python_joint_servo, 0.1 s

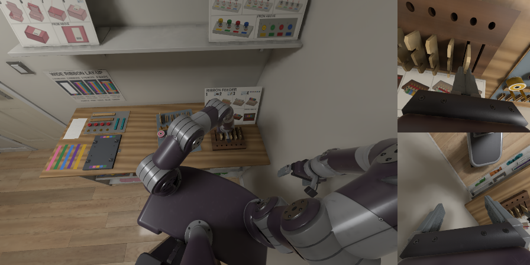R joints 31 -6 38 121 0 27 -31, 277 -320 307, 0 0 -100, 0 100 0, 94. L joints -22 60 31 63 -52 19 95, 539 52 80, 30 15 -94, -42 91 1, 5. Torso joints 859. Base. Head 21 59. Camera 6 23 919, 48 19 -86, 36 -93 0
right.servo_j([0.543, -0.110, 0.669, 2.106, -0.001, 0.478, -0.542])
right.gripper.move(0.094)
left.servo_j([-0.389, 1.052, 0.549, 1.097, -0.900, 0.325, 1.664])
left.gripper.move(0.005)
torso.move(0.859)
base.move(0.000, 0.000, 0.000)
head.move(0.367, 1.031)

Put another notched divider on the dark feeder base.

left.servo_j([-0.391, 1.063, 0.580, 1.063, -0.942, 0.311, 1.701])
left.gripper.move(0.000)
